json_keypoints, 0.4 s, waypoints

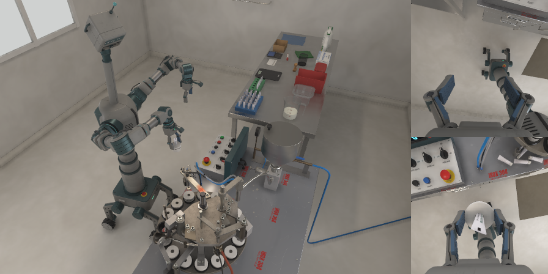R 443 -112 147, 25 -8 -97, -32 -95 -1, 59. L 392 288 210, 0 0 -100, 0 -100 0, 96. Base. Camera 958 -1266 1297, -21 72 -66, 96 27 -1
{"right": {"points": [413.3, -102.5, 263.0, 456.0, -74.8, 147.4, 430.5, -149.4, 147.0]}, "left": {"points": [392.7, 288.3, 329.7, 392.6, 230.5, 209.6, 392.3, 346.5, 209.8]}, "base": [0.0, 0.0, 0.000]}

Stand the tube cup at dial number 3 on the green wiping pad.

{"right": {"points": [413.3, -101.1, 263.4, 454.4, -77.9, 147.8, 432.0, -143.3, 147.4]}, "left": {"points": [392.8, 289.9, 329.2, 392.7, 232.1, 209.1, 392.4, 348.1, 209.3]}, "base": [-2.9, 131.9, 0.015]}
